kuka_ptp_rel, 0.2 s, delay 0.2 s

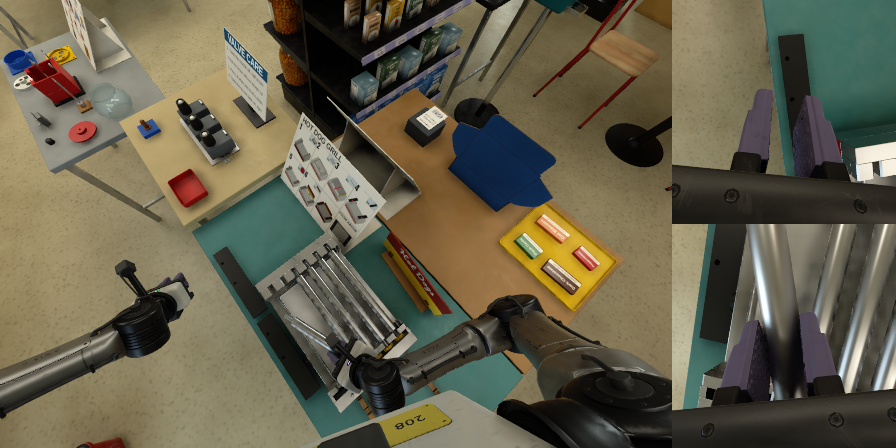R joints 11 30 -94 129 -19 -77 -126, 152 -4 217, 42 38 -82, 67 -74 0, 25. L joints 76 67 -123 127 9 -59 -78, 417 330 300, 62 6 -78, 10 -100 0, 20. Torso joints 619. Base. Head -17 69. Camera 213 -16 942, 34 -11 -93, -29 -96 0

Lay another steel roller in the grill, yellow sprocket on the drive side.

R: PTP_REL {A1 -0.13, A2 -4.79, A3 3.78, A4 -5.23, A5 -0.47, A6 -2.28, A7 3.20}
R: GRIP(0.2)
